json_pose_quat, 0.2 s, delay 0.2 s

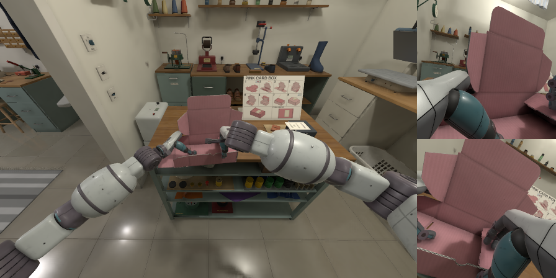R 719 -70 897, 18 7 -98, 98 -7 18, 58, tips 18 16 153, 29 95 154, 6 94 154. L 795 85 854, 32 -73 -61, -91 -5 -42, 82, tips 31 -9 150, 30 -111 154, 6 -112 154. Base. Head 0 40. Camera 229 0 1363, 77 0 -64, 0 -100 0
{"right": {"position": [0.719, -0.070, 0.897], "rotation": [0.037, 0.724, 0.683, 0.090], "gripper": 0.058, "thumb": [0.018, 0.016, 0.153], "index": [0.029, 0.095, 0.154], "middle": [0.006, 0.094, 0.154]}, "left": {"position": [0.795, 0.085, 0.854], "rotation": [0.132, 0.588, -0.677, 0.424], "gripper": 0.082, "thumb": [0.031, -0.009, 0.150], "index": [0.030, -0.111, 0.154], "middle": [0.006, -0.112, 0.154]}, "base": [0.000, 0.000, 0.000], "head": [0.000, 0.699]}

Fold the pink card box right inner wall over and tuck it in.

{"right": {"position": [0.723, -0.072, 0.886], "rotation": [0.005, 0.725, 0.687, 0.038], "gripper": 0.043, "thumb": [0.022, 0.021, 0.153], "middle": [0.005, 0.095, 0.154]}, "left": {"position": [0.794, 0.082, 0.841], "rotation": [0.119, 0.583, -0.687, 0.417], "gripper": 0.098, "thumb": [0.017, 0.007, 0.148], "index": [0.031, -0.110, 0.154]}}
